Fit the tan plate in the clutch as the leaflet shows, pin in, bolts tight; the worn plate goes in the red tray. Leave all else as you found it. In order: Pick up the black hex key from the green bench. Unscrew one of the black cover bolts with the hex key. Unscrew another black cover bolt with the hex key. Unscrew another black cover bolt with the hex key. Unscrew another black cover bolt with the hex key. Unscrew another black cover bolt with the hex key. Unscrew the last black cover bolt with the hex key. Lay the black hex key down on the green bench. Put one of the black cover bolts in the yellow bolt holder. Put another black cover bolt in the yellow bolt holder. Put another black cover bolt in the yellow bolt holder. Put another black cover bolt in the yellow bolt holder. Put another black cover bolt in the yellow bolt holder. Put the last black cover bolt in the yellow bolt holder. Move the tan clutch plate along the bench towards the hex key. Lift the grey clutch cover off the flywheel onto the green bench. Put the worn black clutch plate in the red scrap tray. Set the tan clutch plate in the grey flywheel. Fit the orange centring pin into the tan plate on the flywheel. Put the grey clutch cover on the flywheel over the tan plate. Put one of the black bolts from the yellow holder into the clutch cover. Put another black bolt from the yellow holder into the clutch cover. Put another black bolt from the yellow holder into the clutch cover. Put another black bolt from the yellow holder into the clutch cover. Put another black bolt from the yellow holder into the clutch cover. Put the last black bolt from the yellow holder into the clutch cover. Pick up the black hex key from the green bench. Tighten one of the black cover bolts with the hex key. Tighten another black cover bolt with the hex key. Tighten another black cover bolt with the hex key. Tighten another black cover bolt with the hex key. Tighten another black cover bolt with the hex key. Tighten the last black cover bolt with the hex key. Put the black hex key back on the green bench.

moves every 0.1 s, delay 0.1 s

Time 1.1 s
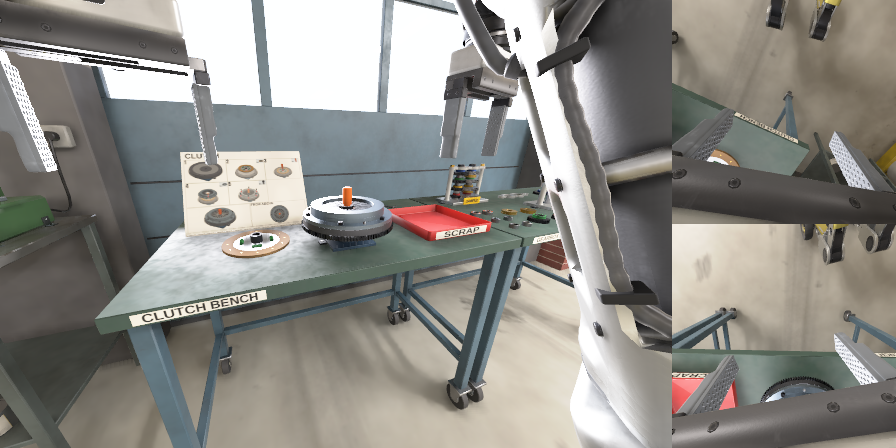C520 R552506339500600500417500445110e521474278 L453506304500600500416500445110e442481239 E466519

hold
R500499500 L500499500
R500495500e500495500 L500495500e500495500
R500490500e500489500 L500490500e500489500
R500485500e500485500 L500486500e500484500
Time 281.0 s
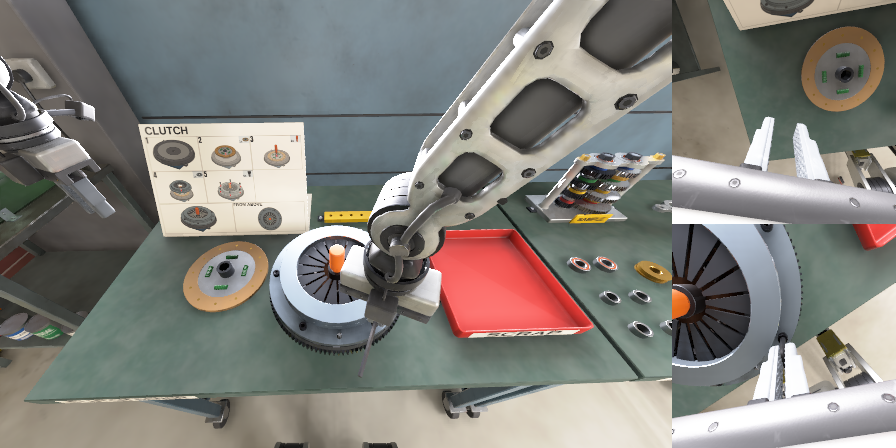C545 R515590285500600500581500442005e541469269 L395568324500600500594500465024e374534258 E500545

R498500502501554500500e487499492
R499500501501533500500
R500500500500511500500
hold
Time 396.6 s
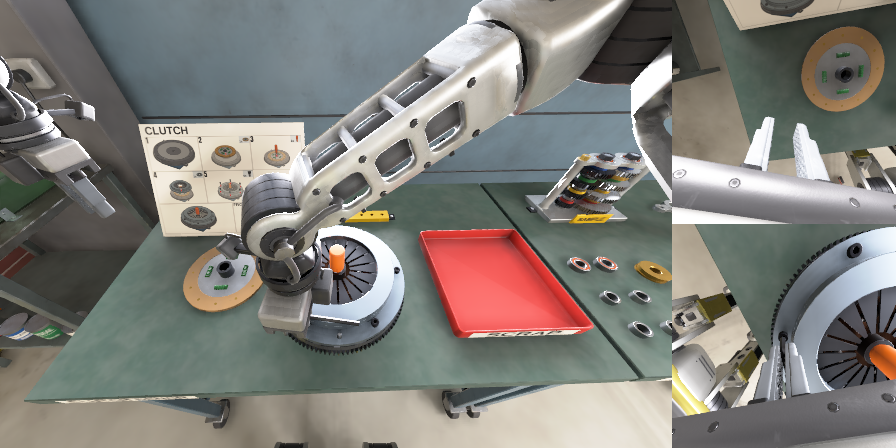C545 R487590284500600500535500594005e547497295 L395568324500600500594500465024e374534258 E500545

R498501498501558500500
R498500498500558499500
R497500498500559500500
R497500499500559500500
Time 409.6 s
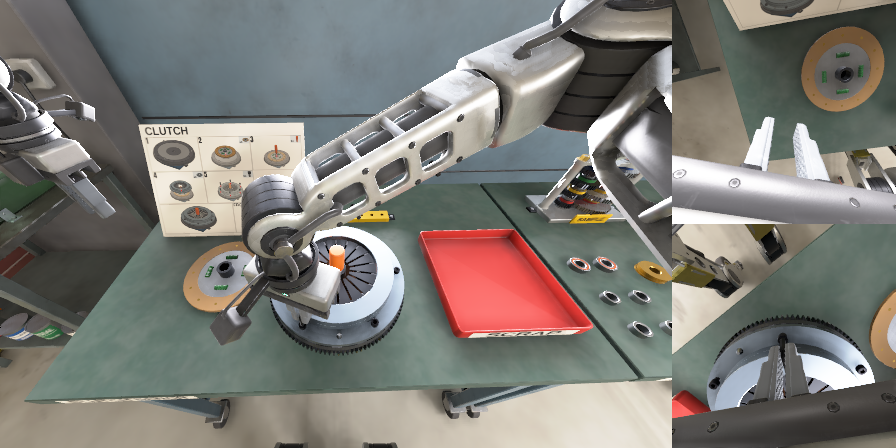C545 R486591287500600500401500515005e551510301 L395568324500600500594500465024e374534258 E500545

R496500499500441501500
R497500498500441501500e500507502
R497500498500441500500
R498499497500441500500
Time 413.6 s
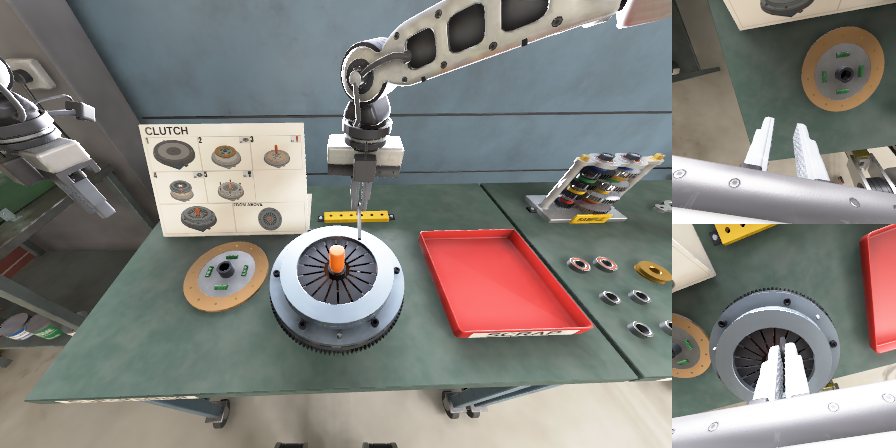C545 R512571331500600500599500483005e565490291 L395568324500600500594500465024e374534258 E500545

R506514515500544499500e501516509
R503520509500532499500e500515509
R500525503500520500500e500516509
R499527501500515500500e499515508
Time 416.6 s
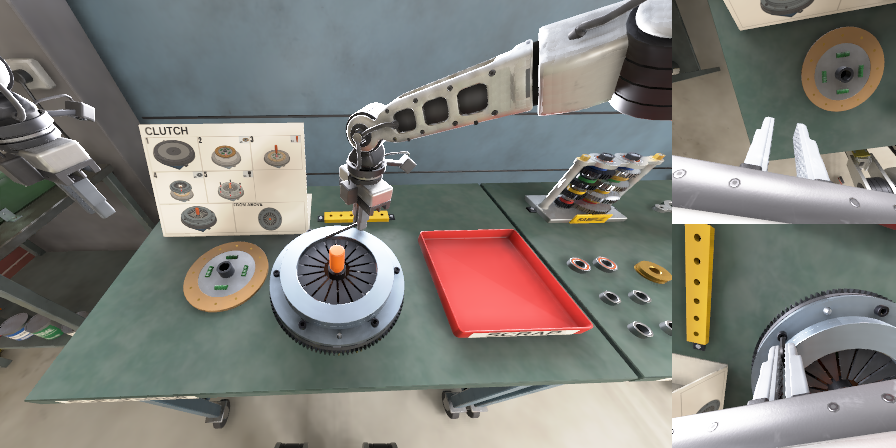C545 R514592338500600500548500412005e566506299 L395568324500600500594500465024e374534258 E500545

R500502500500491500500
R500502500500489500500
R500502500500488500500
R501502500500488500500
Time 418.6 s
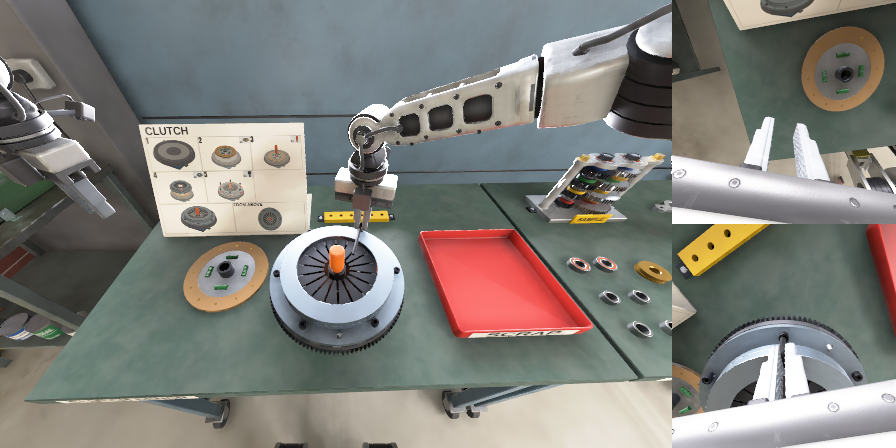C545 R515592337500600500597500475005e570510300 L395568324500600500594500465024e374534258 E500545

R501502500499488500500
R501502500499489500500
R501502500500489500500
R501502499500488500500
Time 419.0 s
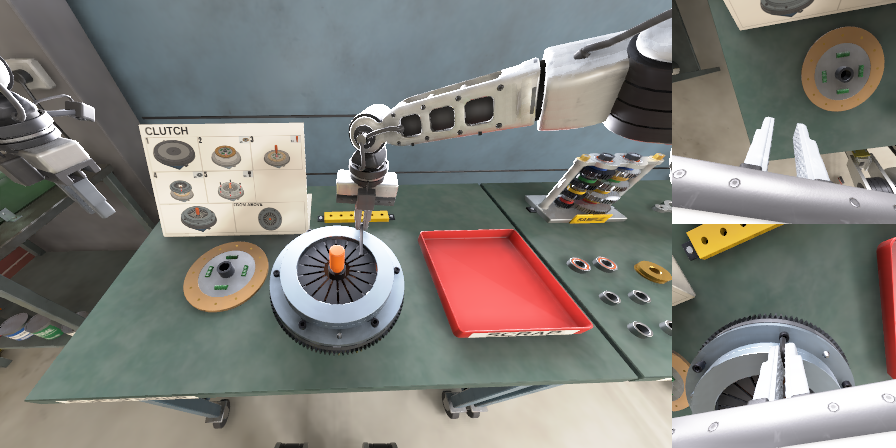C545 R515592337500600500600500492005e571511300 L395568324500600500594500465024e374535258 E500545

R502502500500488500500
R502502500500489500500
R501502500500489500500
R501502500500488499500
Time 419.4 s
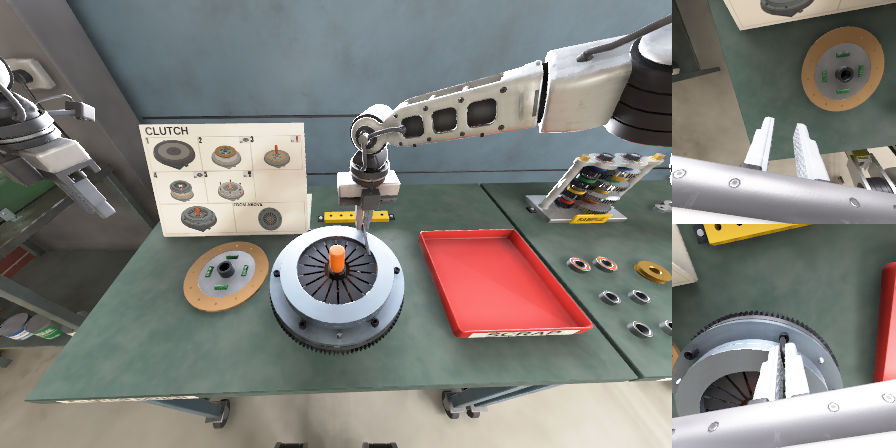C545 R515592337499600500599501511005e572512300 L395568324500600500594500465024e374535258 E500545

R501502500500488499500
R501502499499488500500
R501502499499489500500
R501502500500489500500e499499500
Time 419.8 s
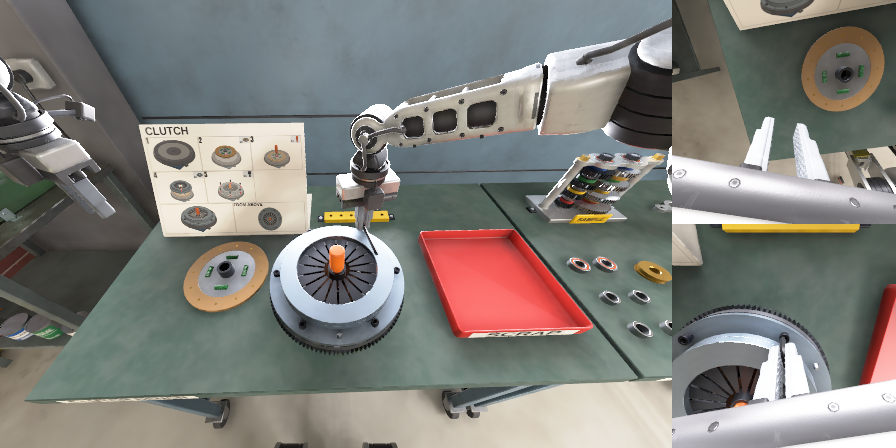C545 R515592337500600500596500528005e572513300 L395568324500600500594500465024e374534258 E500545

R501502500500490500500
R501502500500497500500
R501502499499504499500
hold
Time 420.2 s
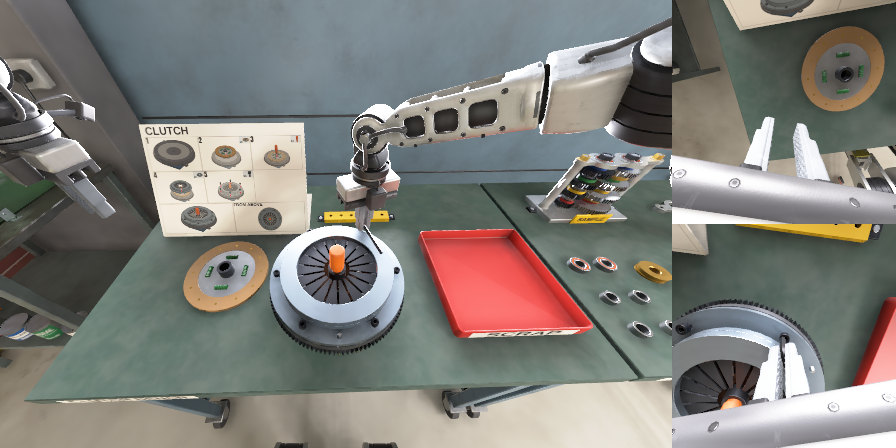C545 R515592337500600500594500533005e572512300 L395568324500600500594500465024e374534258 E500545

R501502500500502500500
hold
hold
R500498500
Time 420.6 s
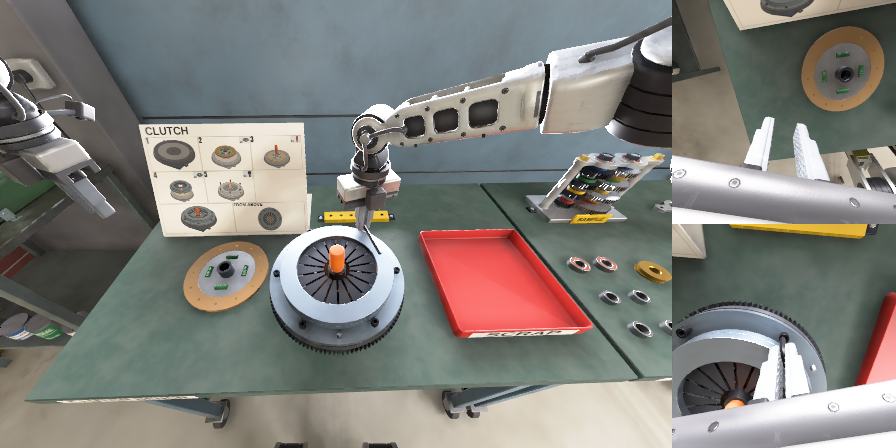C545 R515592337499600500595501532005e572512300 L395568324500600500594500465024e374534258 E500545

R500495500
R500496500500502499500
R500500499500504500500
R500502500500503500500
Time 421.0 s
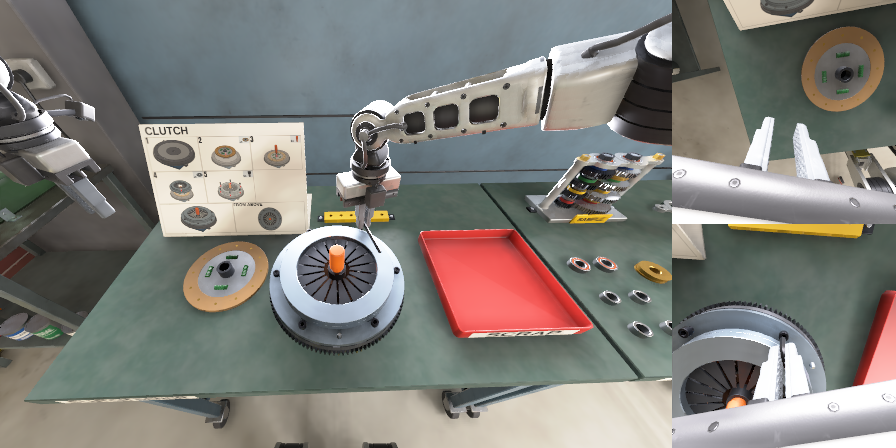C545 R515591337500600500596500529005e572511300 L395568324500600500594500465024e374534258 E500545

hold
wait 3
R500501500
R500503500
R500503500
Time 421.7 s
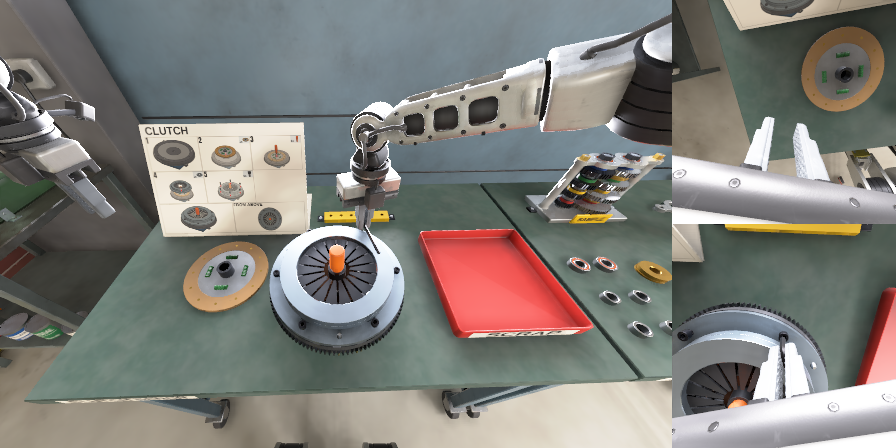C545 R516592337500600500596500528005e572512300 L395568324500600500594500465024e374534258 E500545

R500502500500496500500
R500502500500491500500
R501502500499488500500
R501502500499488500500
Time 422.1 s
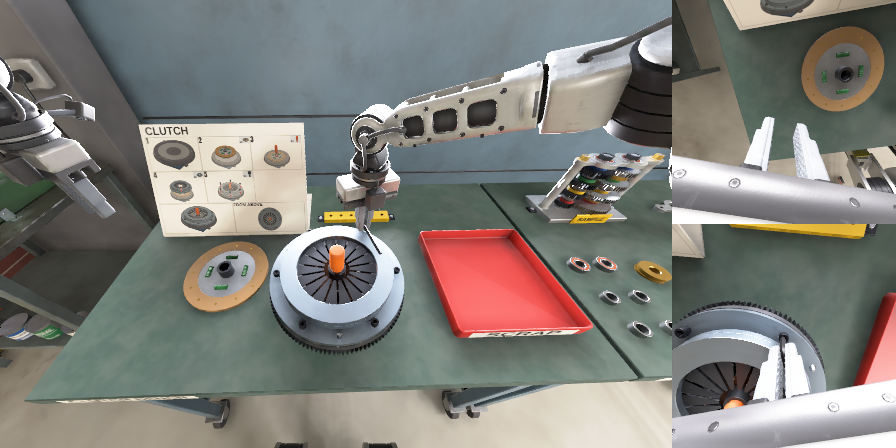C545 R516592337500600500593500536005e572512300 L395568324500600500594500465024e374534258 E500545

R501502500500489500500
R501502500500489500500
R501502500500488500500
R501502500500488500500
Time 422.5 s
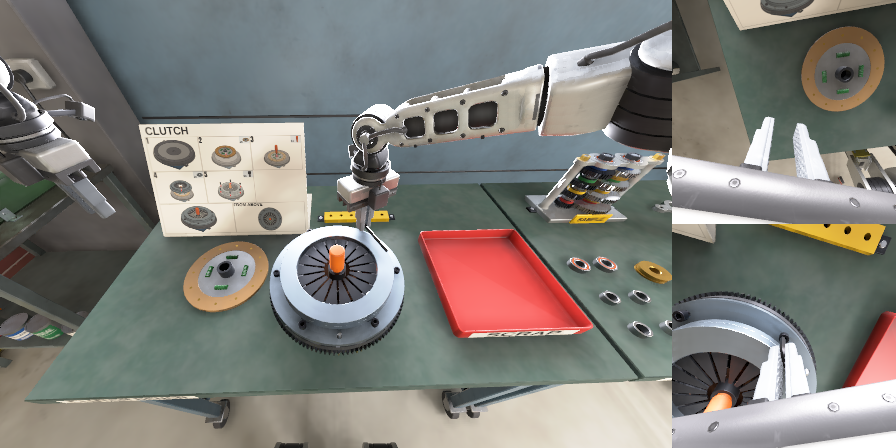C545 R516592337500600500587500550005e573513300 L395568324500600500594500465024e374534258 E500545

R501502500499489500500
R501502500499489500500
R501502500500488500500
R501502500500488500500
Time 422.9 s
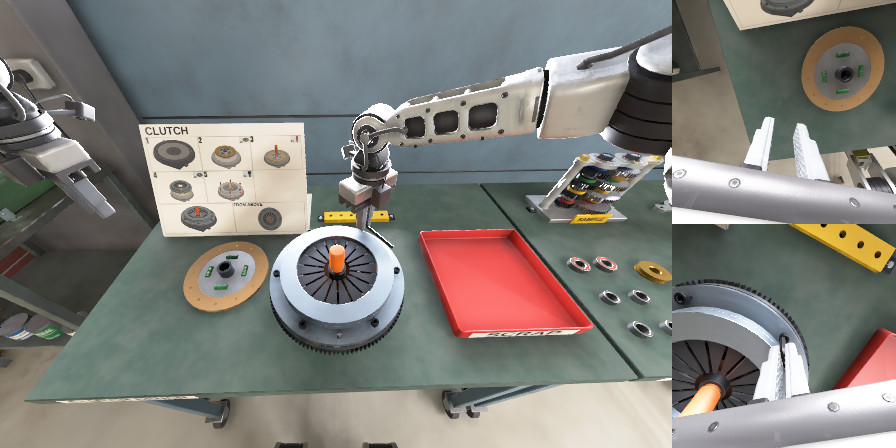C545 R516592338500600500576500565005e573514300 L395568324500600500594500465024e374534258 E500545

R501502500500489500500
R501502500500489499500
R501502500500488499500
R502502501499488500500
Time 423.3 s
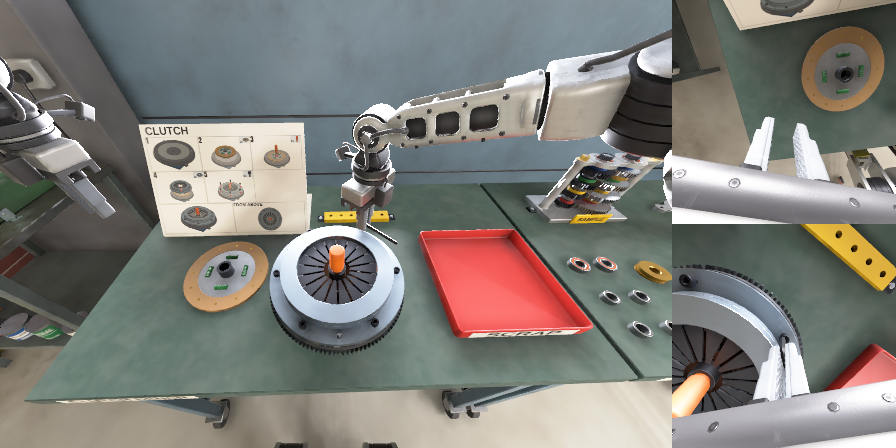C545 R516592338500600500565500576005e573515300 L395568324500600500594500465024e374534258 E500545

R502502501499488500500
R501502500500489500500
R501502500500489500500
R500502500500488500500
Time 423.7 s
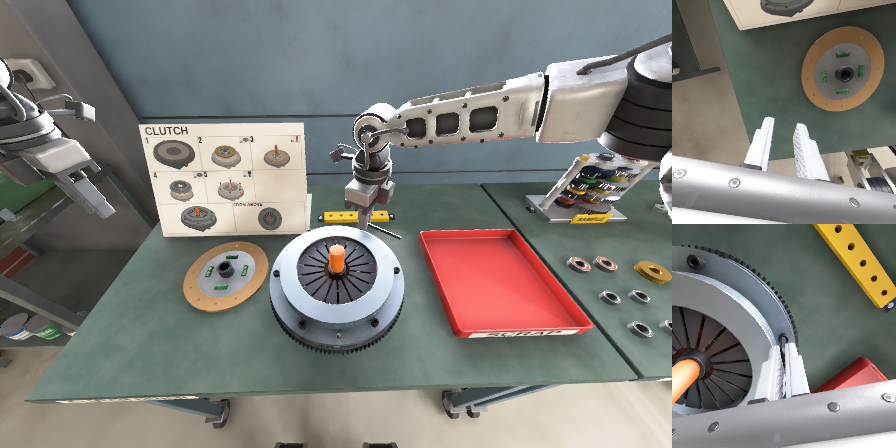C545 R516592338500600500549500587005e574516300 L395568324500600500594500465024e374534258 E500545

R500502500500488499500
R500502500500488500500
R500502500499488500500
R500502500499488500500
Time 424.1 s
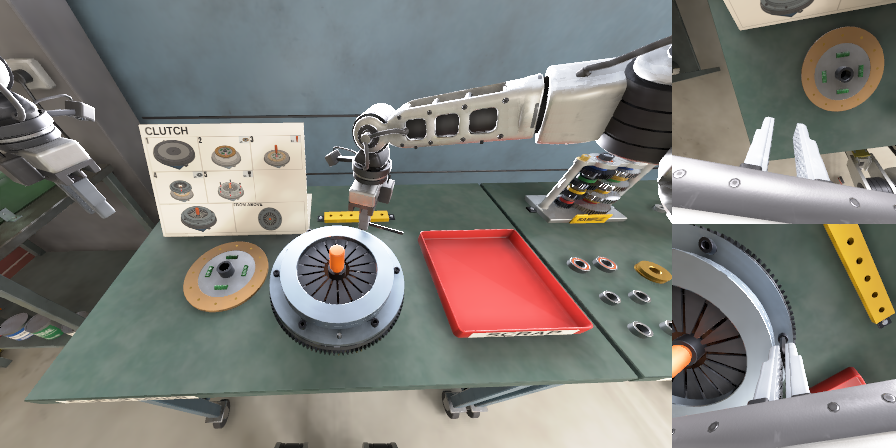C545 R517592338500600500533500594005e574516300 L395568324500600500594500465024e374534258 E500545

R500502500500489500500
R500502500500489500500e499499500
R500502500500488500500
R499502500500488500500
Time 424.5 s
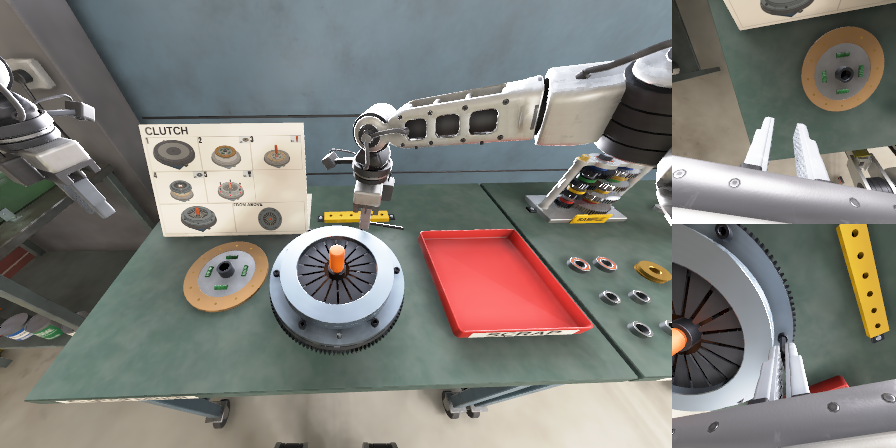C545 R517592339500600500519500598005e574516300 L395568324500600500594500465024e374534258 E500545

R499502500499488500500
R500502500499488500500
R500502500500488500500
R500502500500489500500
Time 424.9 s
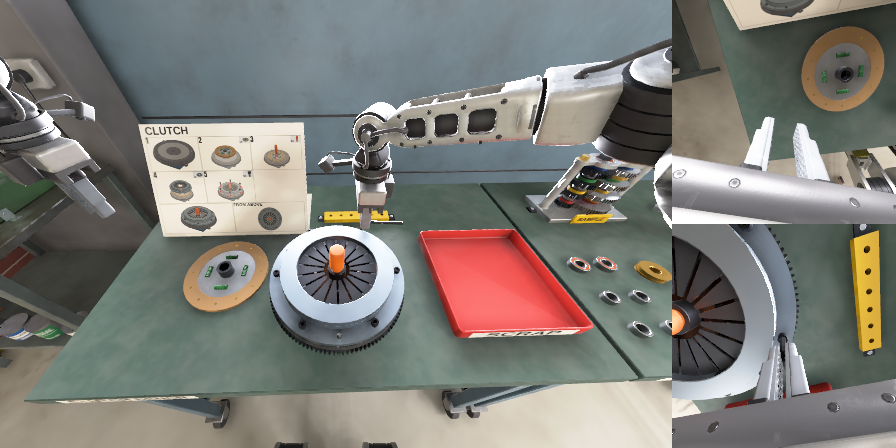C545 R517592339500600500501500600005e574517301 L395568324500600500594500465024e374534258 E500545

R499502500500492500500
R499502500499495500500
R499502500499496500500
R500502500500496501500
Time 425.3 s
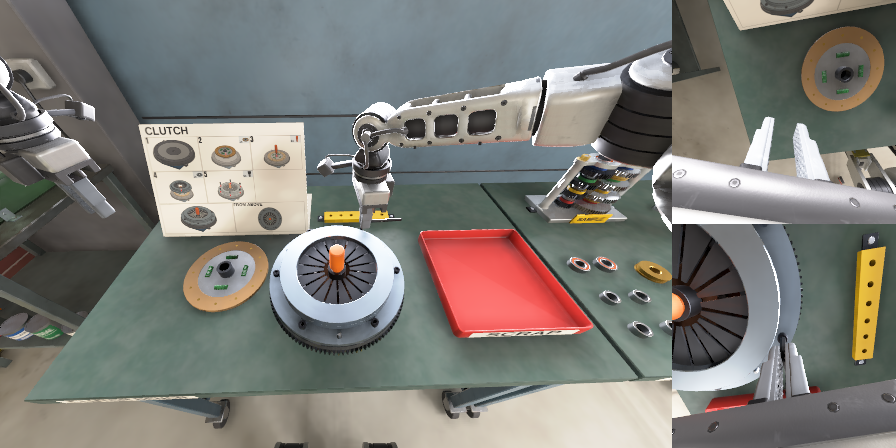C545 R517592339501600500489500599005e574517301 L395568324500600500594500465024e374534258 E500545

R500502499500496501500
R500502499500497500500
R499502499499501500500
R499502499499505500500
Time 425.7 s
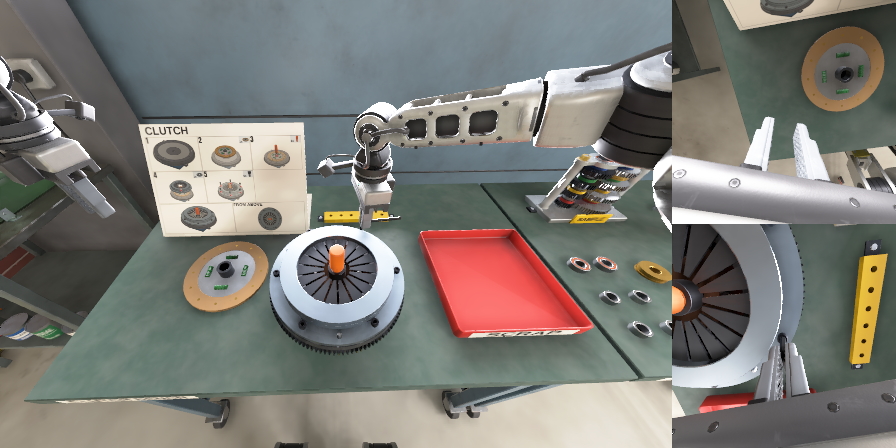C545 R517592339500600501484500599005e574518301 L395568324500600500594500465024e374534258 E500545

R500502499500505500500
hold
hold
R500498500
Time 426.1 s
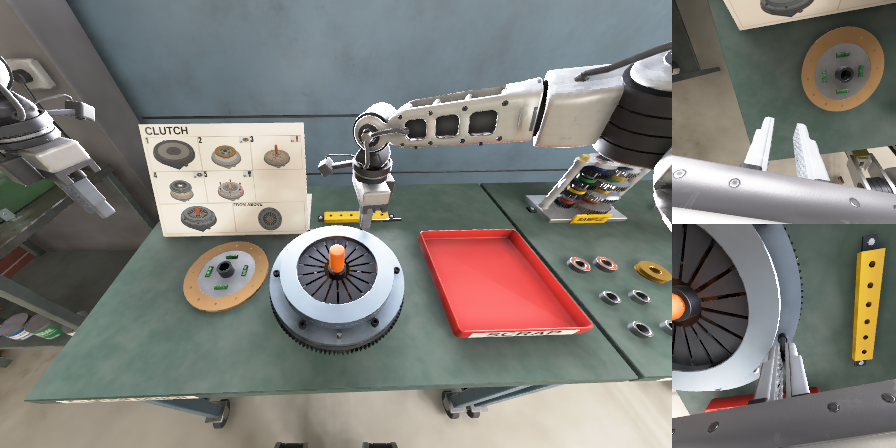C545 R517592339500600501490499599005e575517301 L395568324500600500594500465024e374534258 E500545

R500494500499504500500
R500494499500523500500
R500498497500545500500
R500501497500554500500e497491499
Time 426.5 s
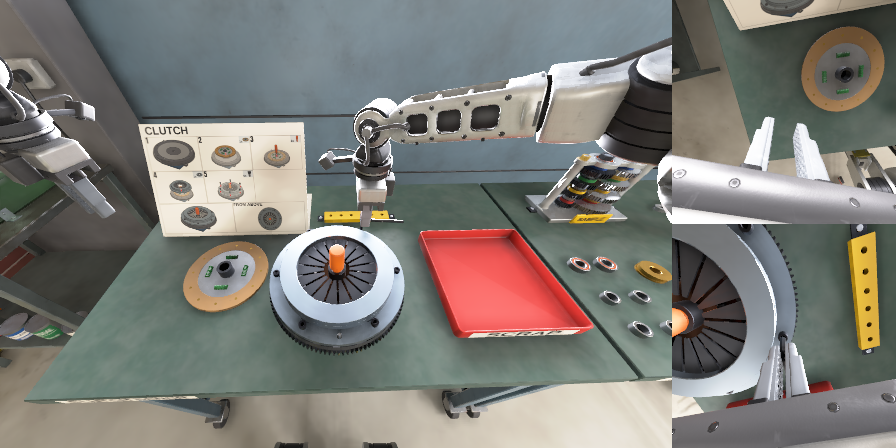C545 R517590338500600500524500597005e575516300 L395568324500600500594500465024e374534258 E500545

R499501497500556500500
R498501497500556500500
R497501498500556500500
R497501499499557500500e493491499
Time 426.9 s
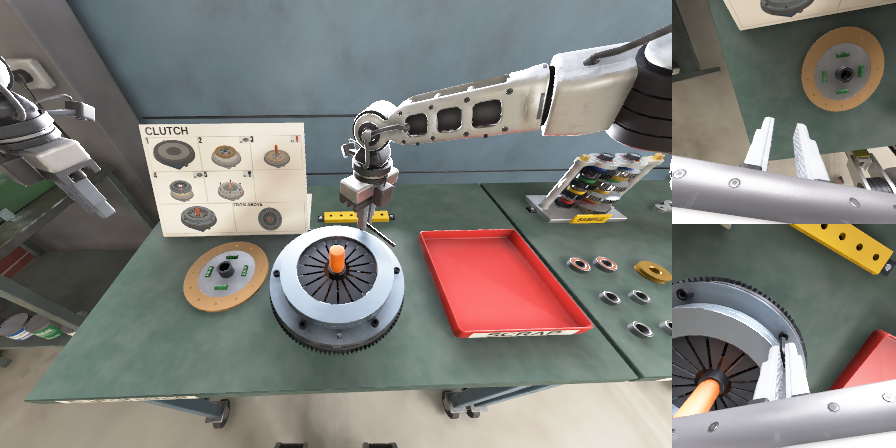C545 R516591337500600500589500546005e573512300 L395568324500600500594500465024e374534258 E500545

R498501500499553500500
R499500500500533499500
hold
R500500500
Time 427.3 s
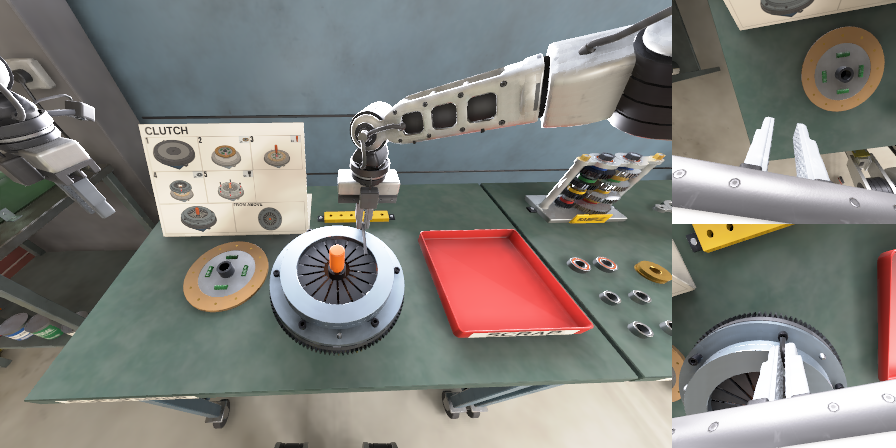C545 R515591337500600500600500497005e571510300 L395568324500600500594500465024e374534258 E500545

hold
hold
R500502500500498501500
R500503500500496501500
R500503500500495500500
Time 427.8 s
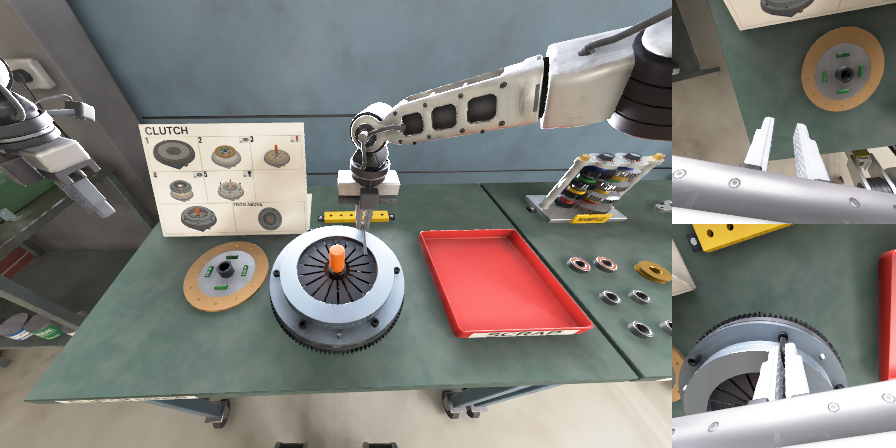C545 R515592337499600500600501500005e571510300 L395568324500600500594500465024e374534258 E500545

R500502500500495500500
R500502500500497500500
hold
hold
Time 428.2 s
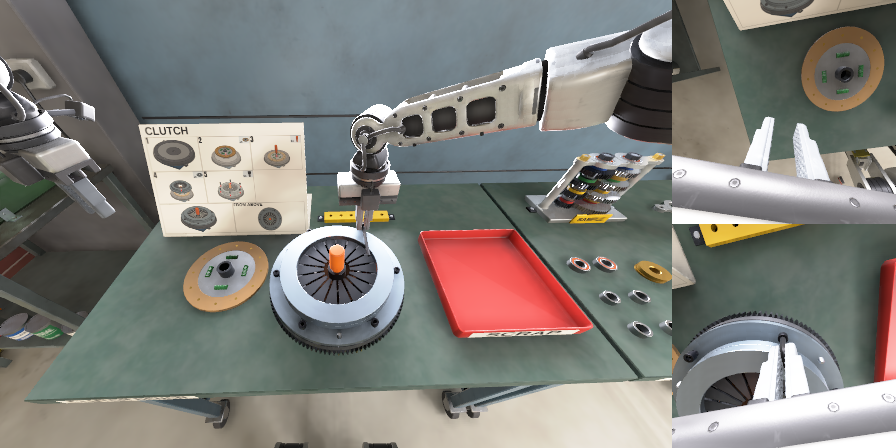C545 R515592337500600500600500505005e571511300 L395568324500600500594500465024e374534258 E500545

hold
R501500500500476500500
R502500501500451500500
R502500501500442501500
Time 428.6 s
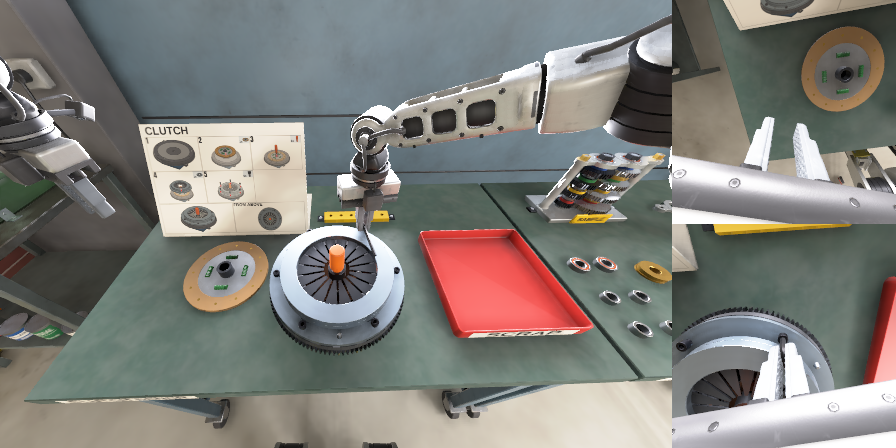C545 R516593337500600500592500540005e572513300 L395568324500600500594500465024e374534258 E500545

R502500502500442501500
R501500502500442500500e502506501
R500500503500442500500
R500500503500442501500
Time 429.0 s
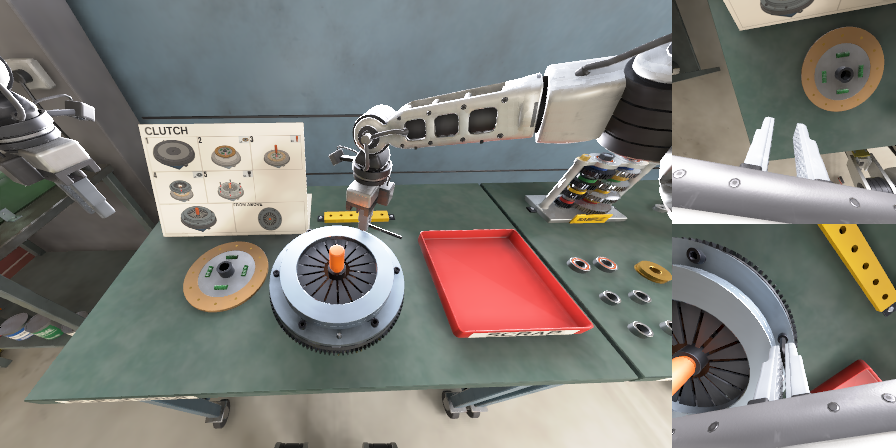C545 R517593338501600500528500596005e574516301 L395568324500600500594500465024e374534258 E500545

R499500503500442501500
R498500503500442501500e500505501
R498500503500442501500
R497500502500442501500
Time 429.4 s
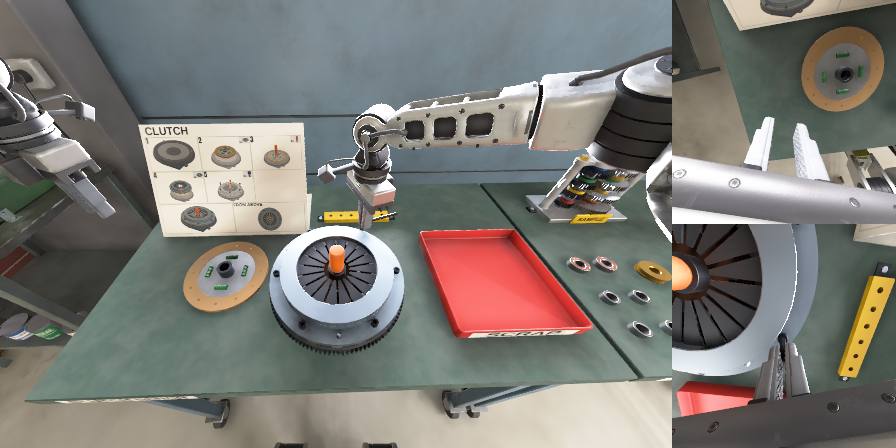C545 R517593339500600499454501589005e574519301 L395568324500600500594500465024e374535258 E500545

R496500502501442500500
R496500501500441500500
R496500501500441501500e498503501
R496500500500442501500
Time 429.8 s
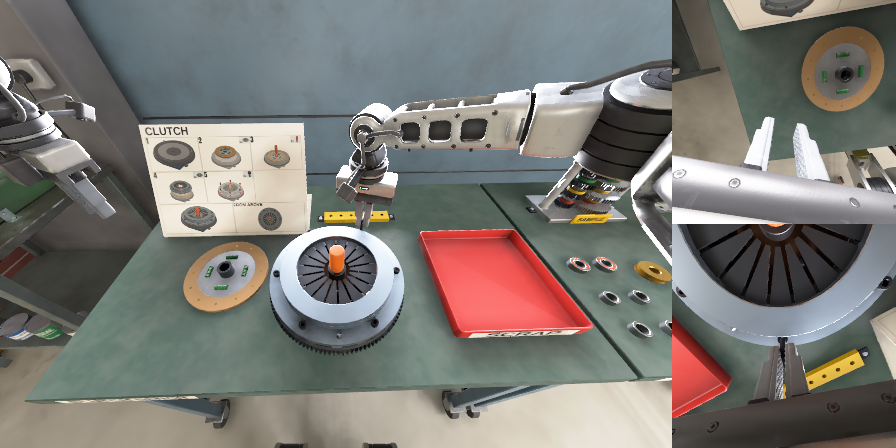C545 R516593340501600500402501521005e574522301 L395568324500600500594500465024e374534258 E500545

R496500499500442501500
R496500498500442500500
R497499498500446500500
R498495499500468501500
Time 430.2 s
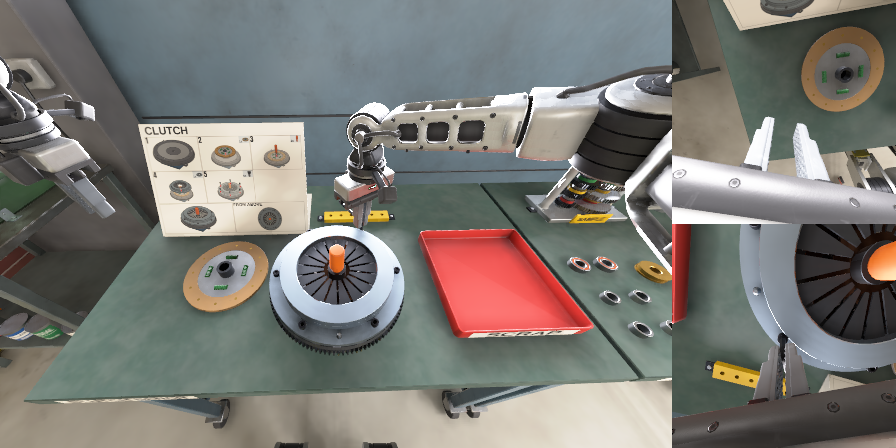C545 R514592340501600501427501431005e573523302 L395568324500600500594500465024e374534258 E500545

R499491500500496501500
R500493501500526500500
R502498501499547500500e500494499
R503501501500556500500
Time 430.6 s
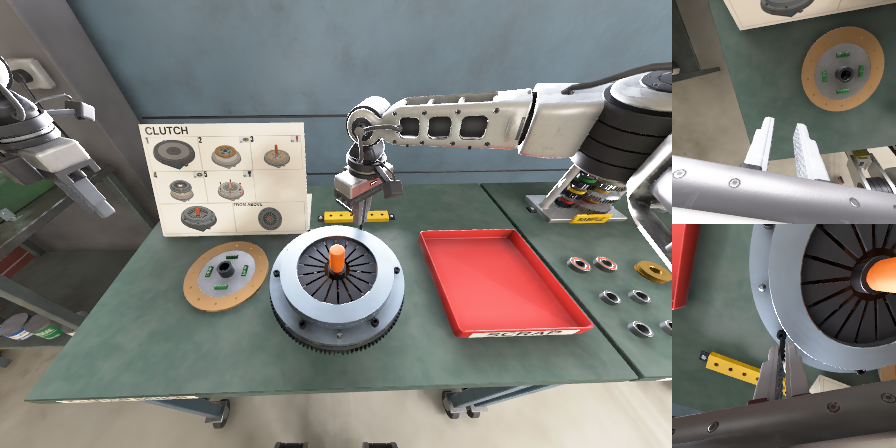C545 R514590340500600500411500455005e574522301 L395568324500600500594500465024e374534258 E500545

R504500501500558500500
R503500500500559500500
R503501500500559500500e500493499
R503501499500558500500
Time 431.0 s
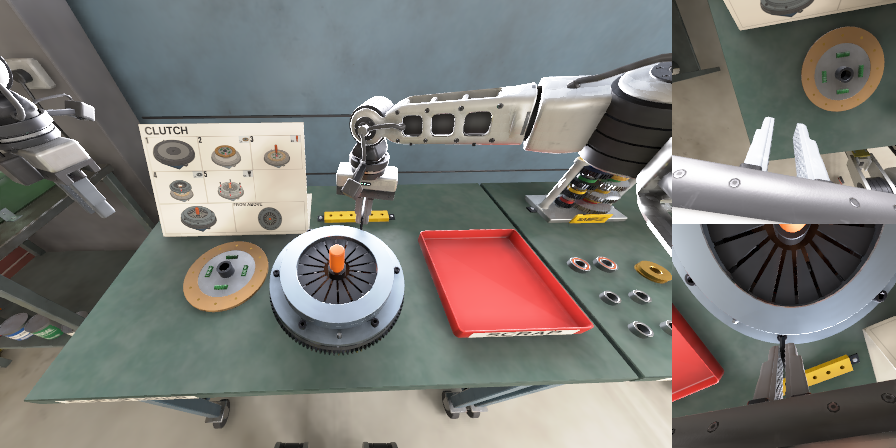C545 R516590340500600500409500541005e574520301 L395568324500600500594500465024e374534258 E500545

R503500498500558500500
R502500497500559500500
R502500497500559500500e499492499
R501500497500558500500
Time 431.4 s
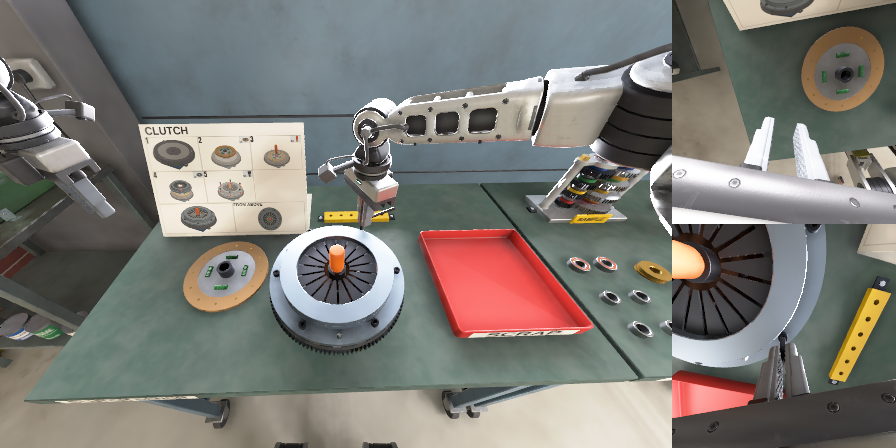C545 R517591339500600500474500596005e574517300 L395568324500600500594500465024e374534258 E500545

R500500497500558500500
R499500497500559500500
R499501497500559500500e496491499
R498500498500558500500
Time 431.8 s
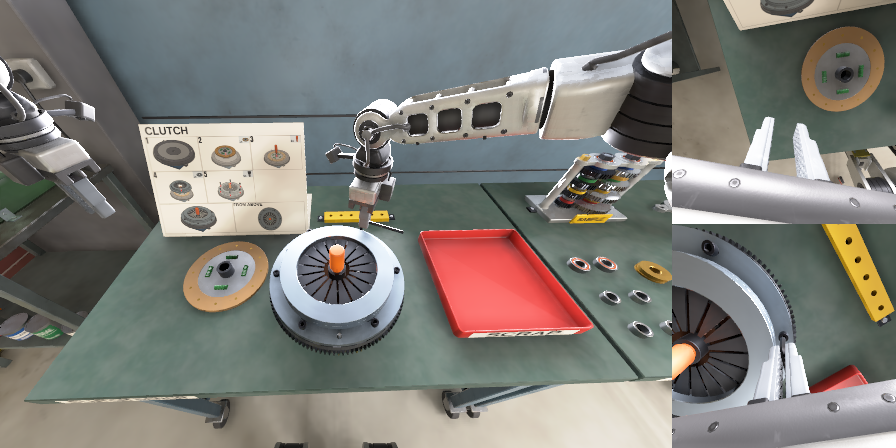C545 R516591338500600500558500582005e574513300 L395568324500600500594500465024e374534258 E500545

R498500498500558500500
R498501498499559500500
R497500499500559500500
R497500500500558499500e490489499
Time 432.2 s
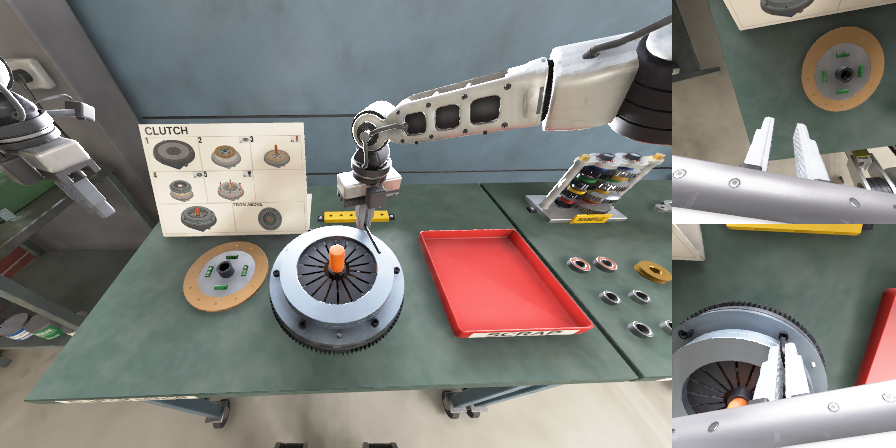C545 R515591337500600500600500507005e571510299 L395568324500600500594500465024e374534258 E500545

R497500500500558500500
R497500502500559500500
R498500502500559500500
R499500502500558500500
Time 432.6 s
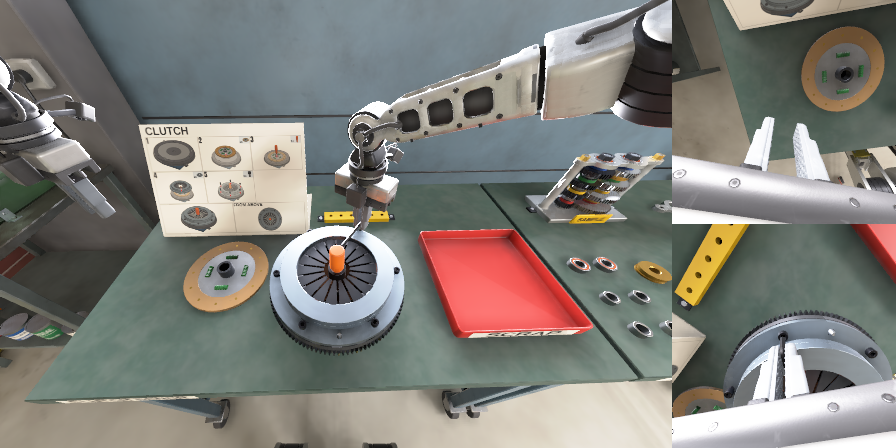C545 R514591338500600500568500427005e567506299 L395568324500600500594500465024e374534258 E500545

R498500502500554500500e495498500
R499500502500534500500
R500500501500512500500
R500500500
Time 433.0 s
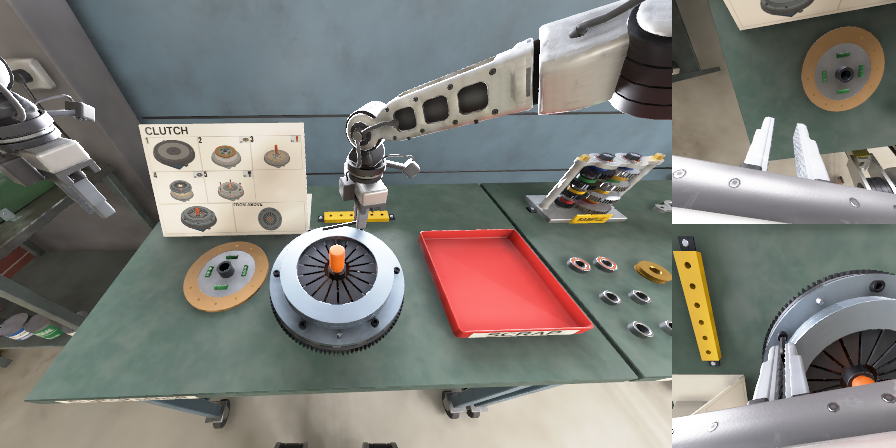C545 R514591338500600501523501403005e566505299 L395568323500600500594500465024e374534258 E500545

hold
hold
R500502500499498500500
R500503499499496500500
R500503499500495500500
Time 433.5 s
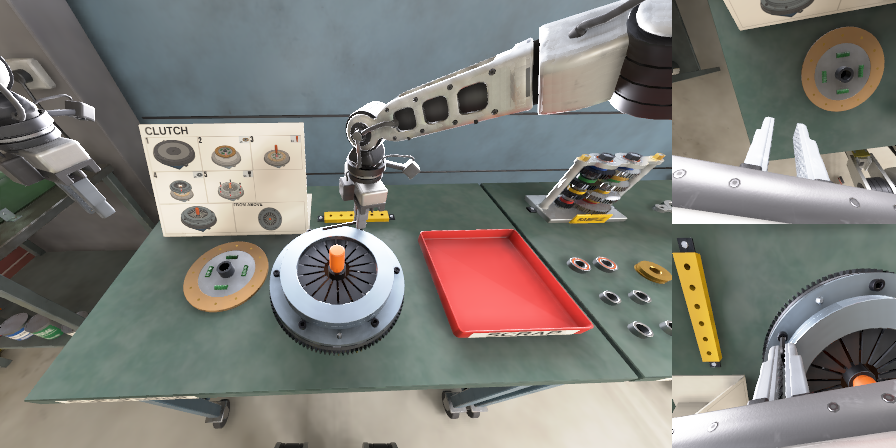C545 R514592338500600500525500403005e566506299 L395568324500600500594500465024e374534258 E500545

R500503499500491500500
R500503498500472500500
R501501497499453500500
R502501497499444501500
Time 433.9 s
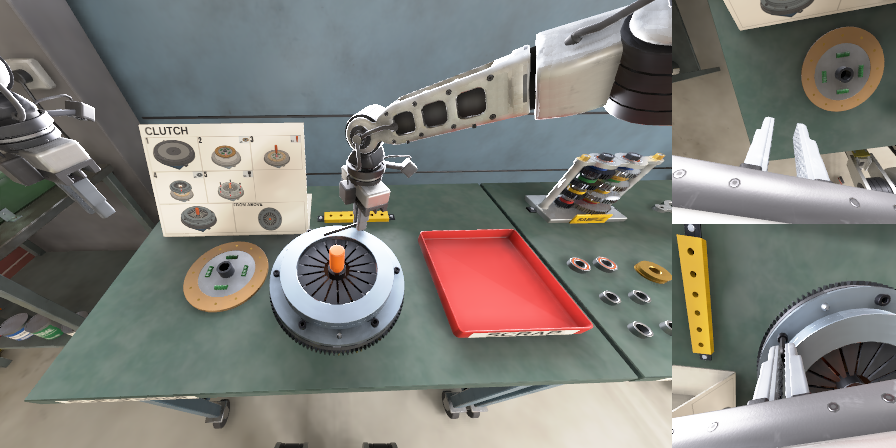C545 R514592338501600501553500415005e568508300 L395568324500600500594500465024e374534258 E500545

R502501498499442501500
R502500498500442500500
R503500499500443500500
R503500500500443500500e506506500
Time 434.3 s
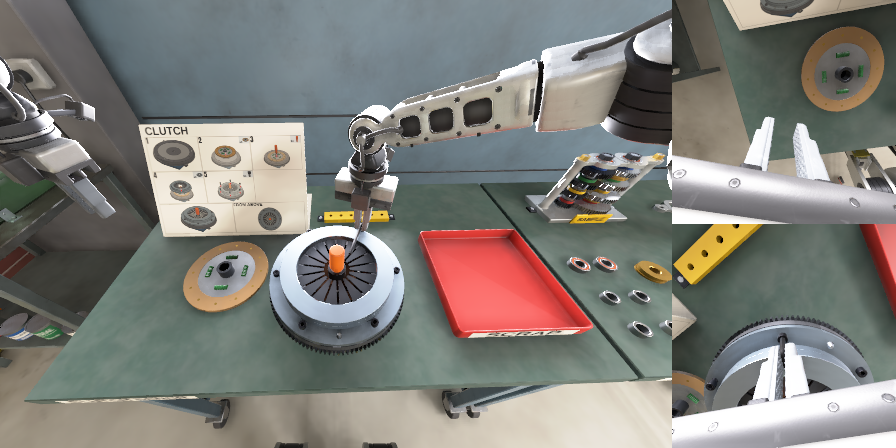C545 R515592337501600500599499486005e572512300 L395568324500600500594500465024e374534258 E500545

R502500501500442501500
R502500501500442500500
R502500502500443500500
R501500502500442500500
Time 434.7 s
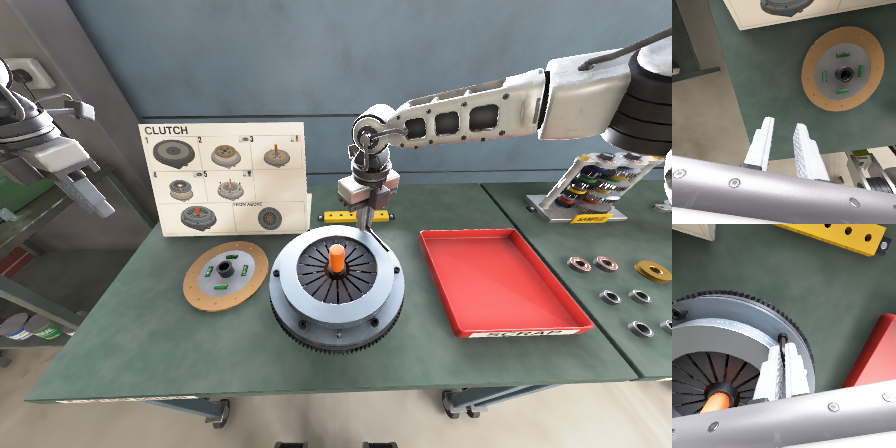C545 R516592337500600500581499558005e573514300 L395568324500600500594500465024e374534258 E500545

R501500503500442500500e502506501
R500500503499442501500
R499500503499443501500
R498500503500443500500
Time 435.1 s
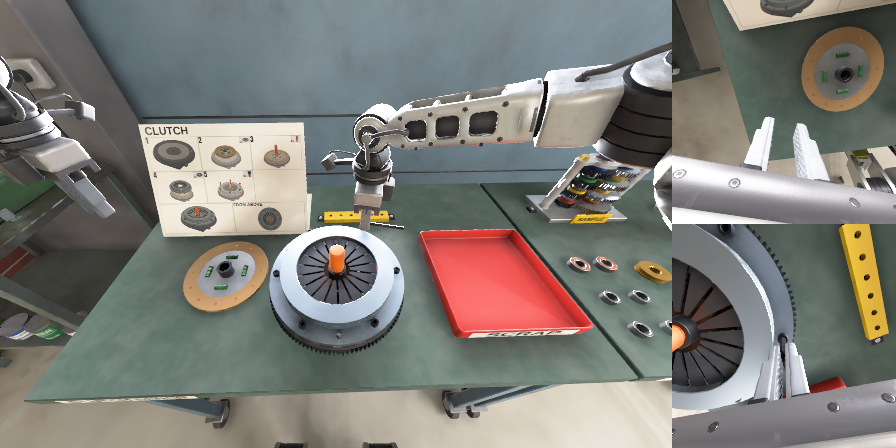C545 R517592339500600500497500600005e575519301 L395568324500600500594500465024e374534258 E500545

R498500502501442500500e499504501
R497500502500442501500
R497500502500442501500
R496500501500442501500
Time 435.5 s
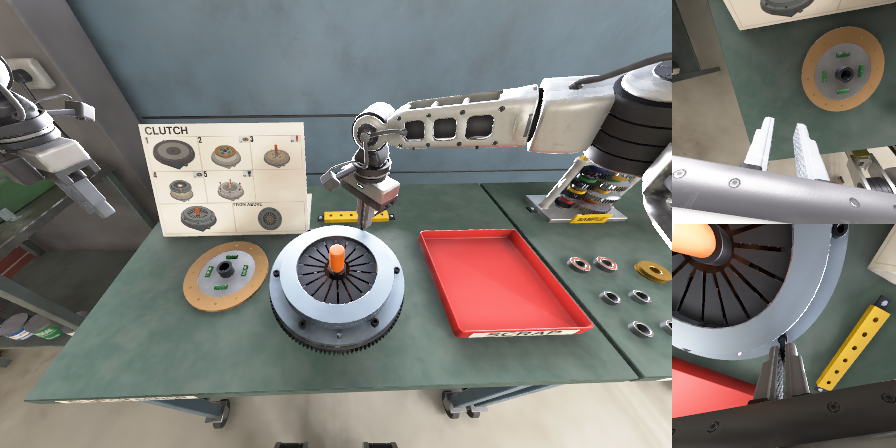C545 R516592340500600500422500562005e575521301 L395568323500600500594500465024e374534258 E500545

R496500500500442500500e498503501
R496500499500442500500e498503501
R496500499500443500500e498503501
R496500498499443501500e498503501
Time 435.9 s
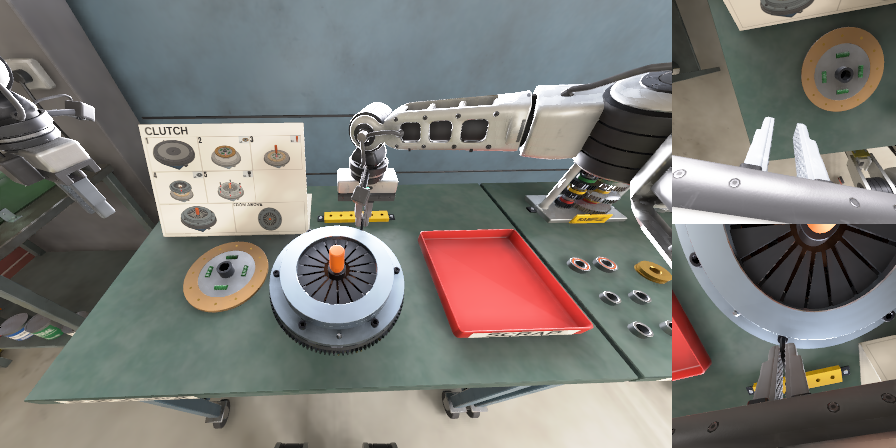C545 R515592340500600501400501490005e574523301 L395568324500600500594500465024e374534258 E500545

R496500498499446501500
R498498498500467500500
R499495499500490500500
R499493499500501500500
